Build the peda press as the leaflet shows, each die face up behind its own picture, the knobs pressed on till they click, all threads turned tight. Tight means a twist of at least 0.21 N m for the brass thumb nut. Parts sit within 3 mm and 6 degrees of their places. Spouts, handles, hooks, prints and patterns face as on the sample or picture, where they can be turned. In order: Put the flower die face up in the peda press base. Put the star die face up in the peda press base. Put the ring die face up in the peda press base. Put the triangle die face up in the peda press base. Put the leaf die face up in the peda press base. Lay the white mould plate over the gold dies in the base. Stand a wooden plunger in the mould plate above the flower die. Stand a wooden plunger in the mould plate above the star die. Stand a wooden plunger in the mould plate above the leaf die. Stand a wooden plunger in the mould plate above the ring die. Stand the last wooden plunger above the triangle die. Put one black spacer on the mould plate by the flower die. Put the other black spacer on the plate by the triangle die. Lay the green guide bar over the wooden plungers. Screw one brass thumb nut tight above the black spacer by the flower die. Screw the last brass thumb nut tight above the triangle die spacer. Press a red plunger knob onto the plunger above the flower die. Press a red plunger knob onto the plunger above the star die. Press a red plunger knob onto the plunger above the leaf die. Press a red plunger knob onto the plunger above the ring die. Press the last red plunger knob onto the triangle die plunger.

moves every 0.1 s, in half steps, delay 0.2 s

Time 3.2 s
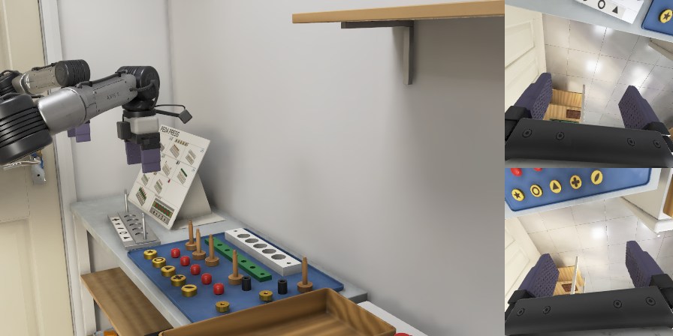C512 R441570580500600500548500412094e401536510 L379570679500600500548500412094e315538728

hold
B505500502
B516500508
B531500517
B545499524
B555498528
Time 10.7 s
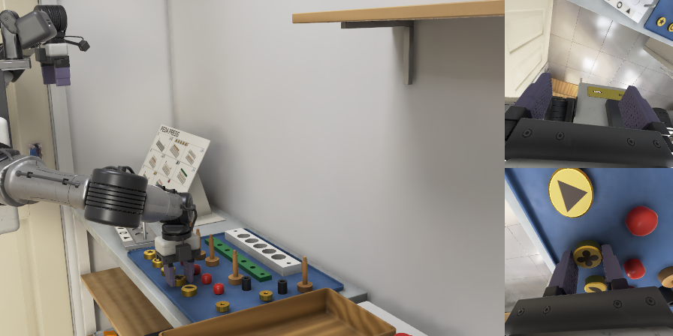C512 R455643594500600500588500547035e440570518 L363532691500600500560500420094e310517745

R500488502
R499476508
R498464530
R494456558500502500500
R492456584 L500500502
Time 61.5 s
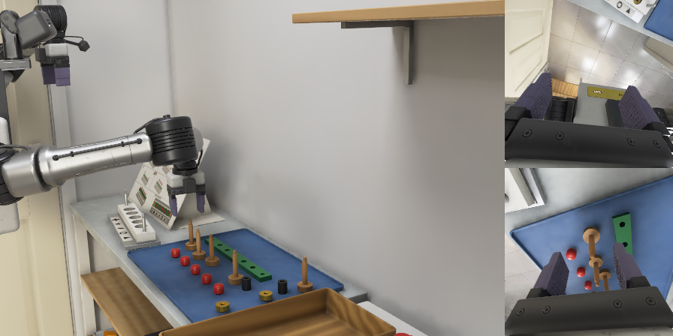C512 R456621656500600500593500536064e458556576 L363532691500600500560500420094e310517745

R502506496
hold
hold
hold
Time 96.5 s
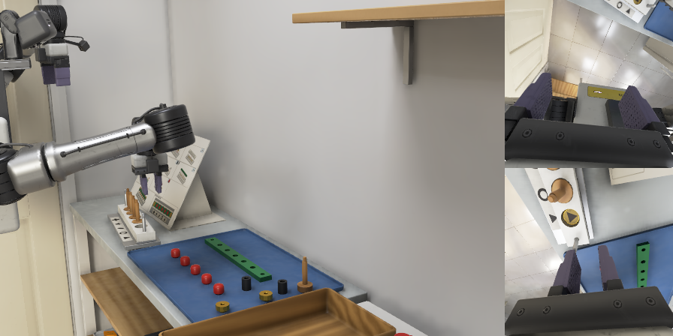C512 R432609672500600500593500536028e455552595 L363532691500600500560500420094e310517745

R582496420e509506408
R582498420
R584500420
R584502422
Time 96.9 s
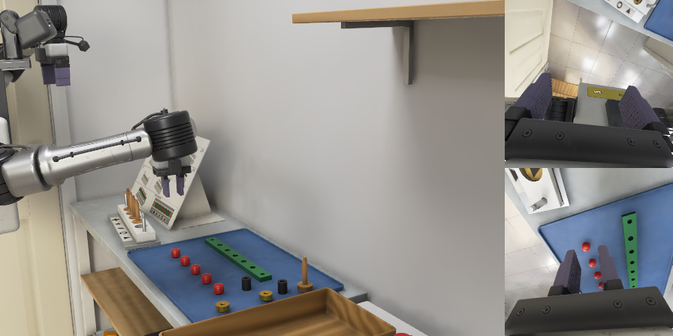C512 R450607655500600500593500536028e457553574 L363532691500600500560500420094e310517745

R584504422e493512425
R584506422e489508427
R584506420
R584508420
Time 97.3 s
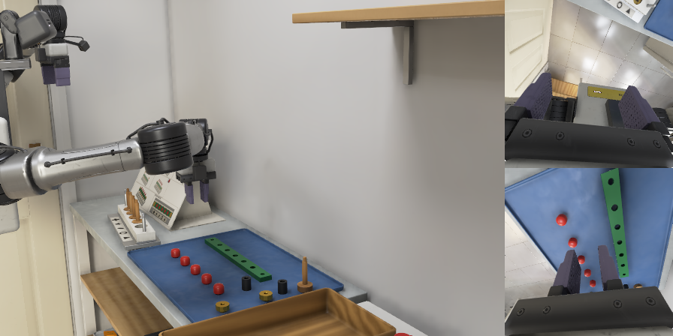C512 R468608639500600500593500536028e456556558 L363532691500600500560500420094e310517745

R582510422
R582512422
R584514422e487510459
R584514420e490508469
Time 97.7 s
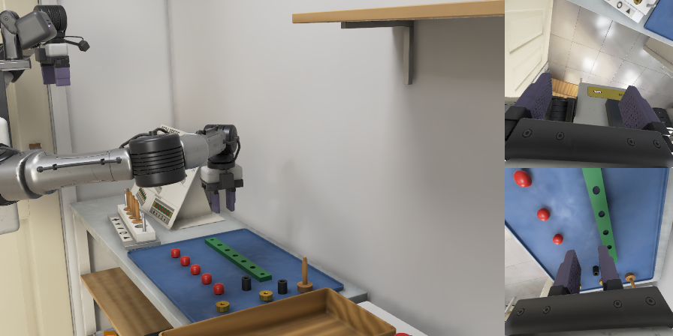C512 R485610622500600500593500536028e454560546 L363532691500600500560500420094e310518745

R584514422e492512475
R582518422e495514484
R582520422e497512490
R582520422e500506500
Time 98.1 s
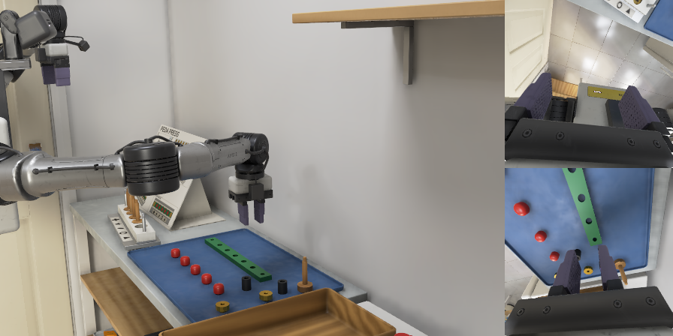C512 R503613605500600500593500536028e452562541 L363532691500600500560500420094e310517745

R582522424
R577522429
R567524441
R552524454
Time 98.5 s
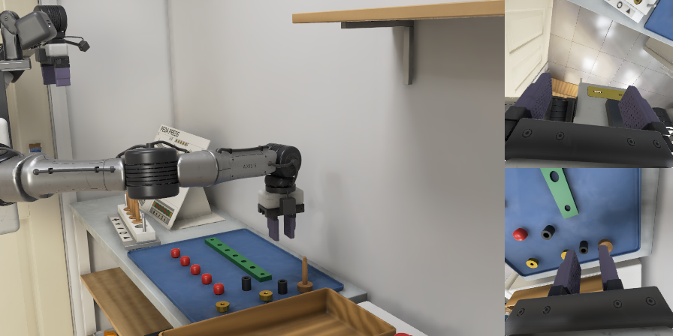C512 R520618588500600500593500536028e453565543 L363532691500600500560500420094e310518745

R534520470
R519516485
hold
R502502500
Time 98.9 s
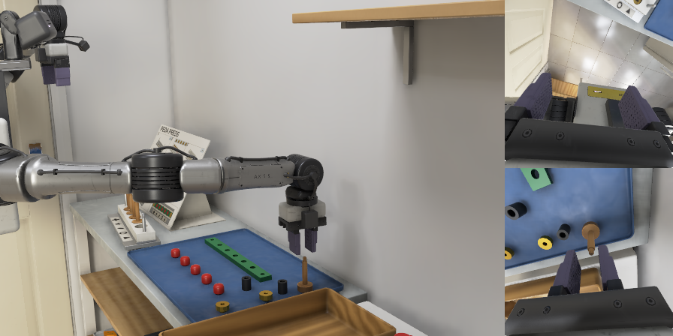C512 R528622580500600500593500536028e454568547 L363532691500600500560500420094e310518745

hold
hold
R500516502
R500534502
R500542502
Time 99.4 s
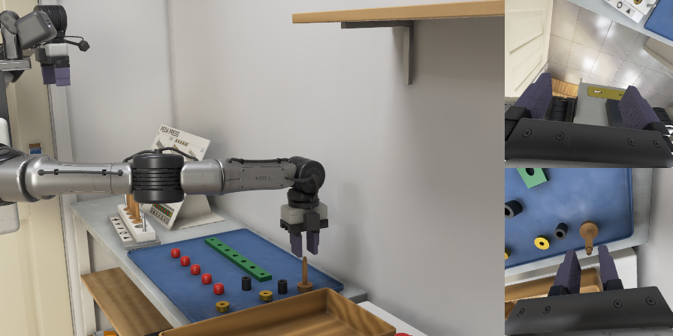C512 R529623580500600500593500536028e455568547 L363532691500600500560500420094e310518745

R500538500
R500532500
R500522500
R500512500
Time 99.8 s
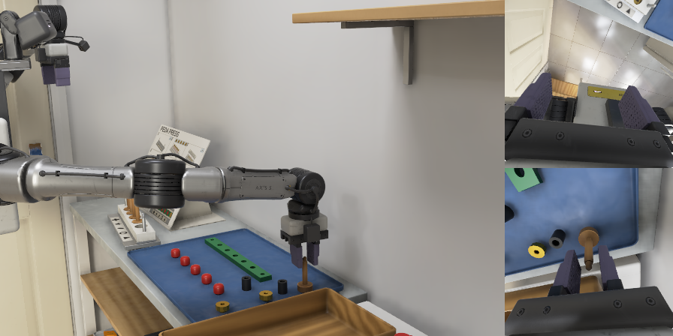C512 R529631580500600500593500536028e455572548 L363532691500600500560500420094e310518745

hold
hold
hold
hold
R500500500500502500472
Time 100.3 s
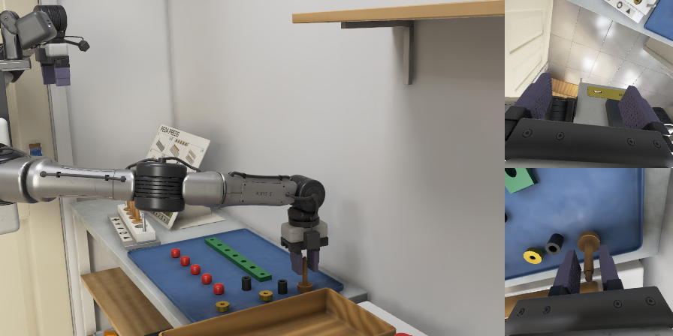C512 R529633580500600500593500536028e455573548 L363532691500600500560500420094e310518745

hold
hold
hold
hold
hold
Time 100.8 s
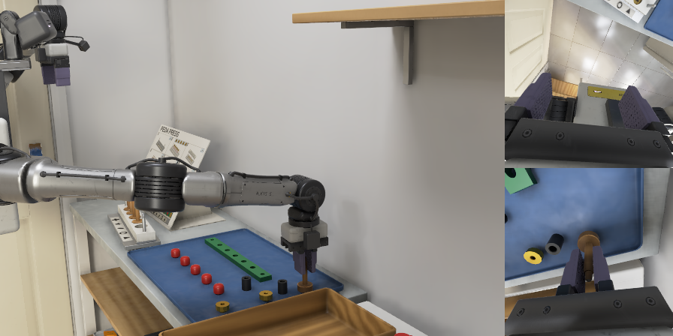C512 R529633580500600500593500536011e455573548 L363532691500600500560500420094e310518745

R500498500
R498488502e500488498
R496474504e496484494
R483456515e495476484
R468444528e490470475
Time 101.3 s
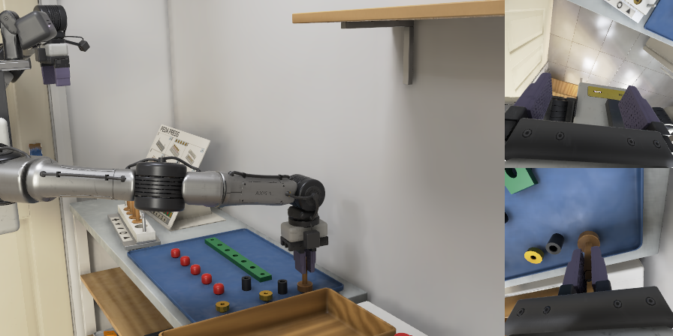C512 R528631581500600500593500535011e455571547 L363532691500600500560500420094e310517745

R448438546
R436444557
R427450563
R425454567
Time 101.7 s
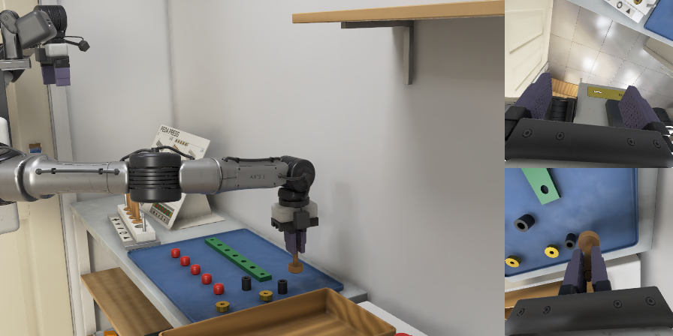C512 R520620588501600500593499536011e452565542 L363532691500600500560500420094e310517745

R423460569e496480496
R423464569e500480504
R421468570e501482508
R420470572e505484516
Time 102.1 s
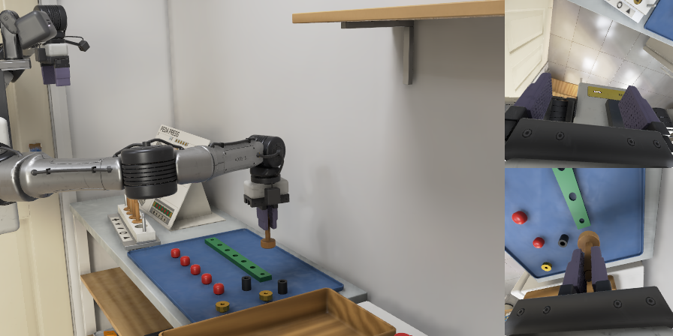C512 R504611602501600500593499536011e451561540 L363532691500600500560500420094e310518745

R420474572e506482523
R420476572e508482529
R418476572
R418480572
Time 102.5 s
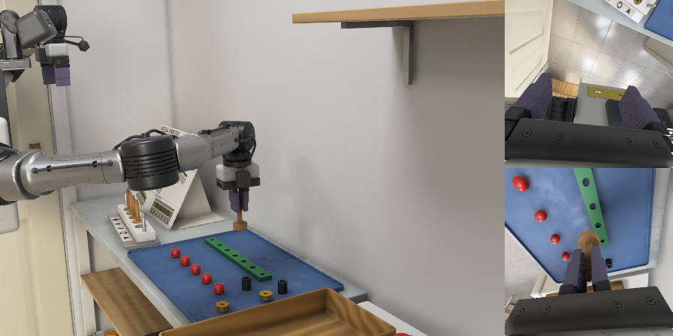C512 R487605617501600500593499535011e452557544 L363532691500600500560500420094e310517745

R418484572
R418486572e510480551
R418486572e510478559
R418488572e508476561
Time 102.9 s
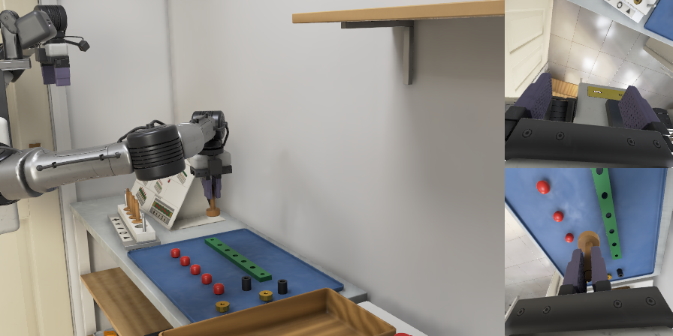C512 R470600632501600500593500535011e455554554 L363532691500600500560500420094e310517745

R418492572e507480569
R420496572e505482573
R418500572e502486578
R418504574e498484584
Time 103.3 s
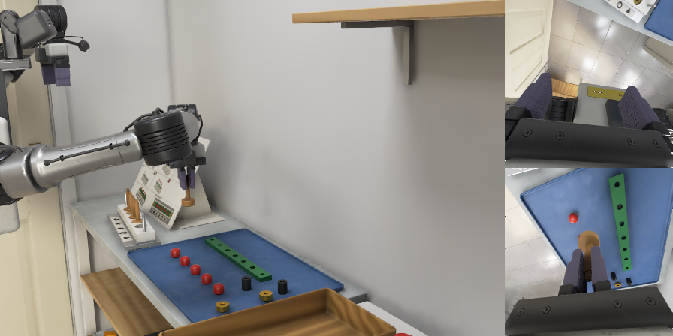C512 R453598648501600500593499535011e456549568 L363532691500600500560500420094e310517745

R418510574
R418514572
R421524570
R425536567e485508589
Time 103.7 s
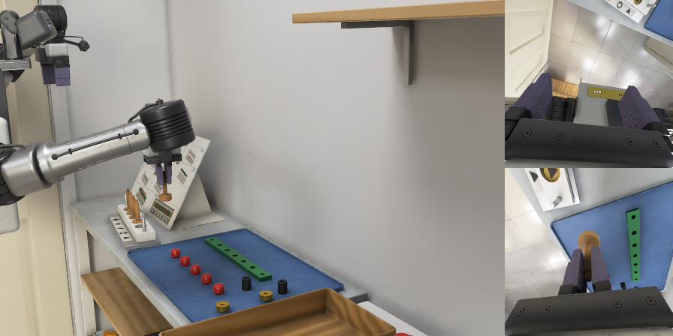C512 R435600663501600500594500535011e455547587 L363532691500600500560500420094e310517745

R436554557e486518579
R449566544e489530565
R470570526e495536542
R487562511502498500500e501530518
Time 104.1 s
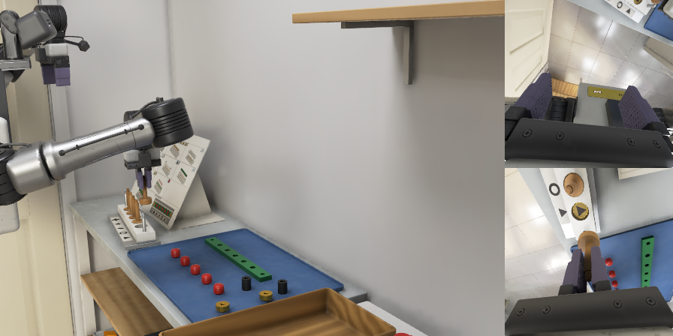C512 R420609677500600500593500536011e452551604 L363532691500600500560500420094e310517745

R498544502
R500528500
hold
R500504500
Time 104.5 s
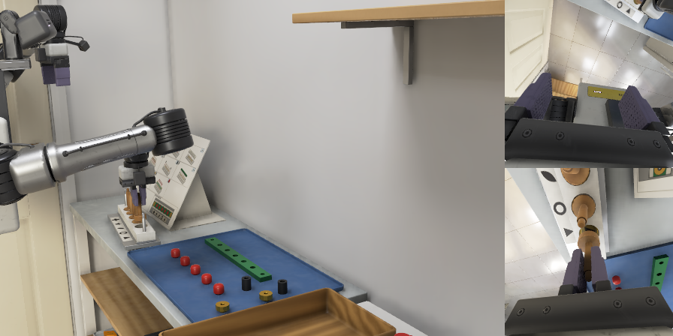C512 R417620679500600500593500536011e452556607 L363532691500600500560500420094e310517745

hold
hold
R500506500
R502514500
R502520500
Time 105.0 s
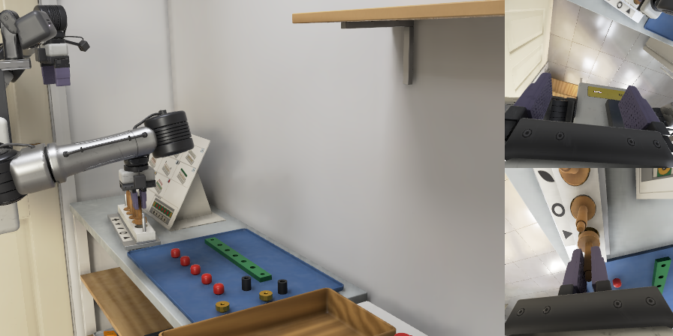C512 R418621679500600501593499536011e452557607 L363532691500600500560500420094e310517745

R500518500
R500516500
R500514498
R500510498
